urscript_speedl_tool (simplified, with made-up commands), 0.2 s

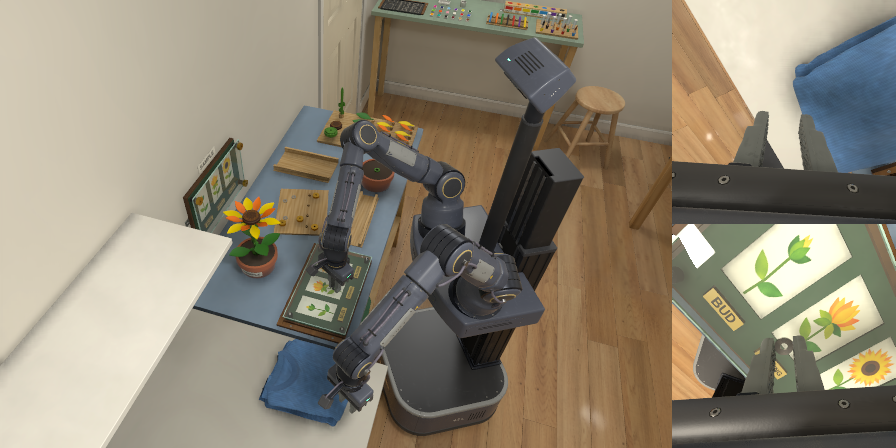R 25 1256 939, 0 100 1, -68 0 73, 16. L 58 1205 541, -1 100 0, -68 0 73, 28. Base. Camera 1335, 2 72 69, 100 -2 0

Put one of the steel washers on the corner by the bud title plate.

right: speedl(in_tool([0.125, -0.194, 0.004, 0.00, 0.00, 0.00]), a=5)
right: rq_move(230)
left: speedl(in_tool([0.001, -0.001, 0.001, 0.00, 0.00, 0.00]), a=5)
left: rq_move(190)
set_base([0.000, 0.000, 0.00])
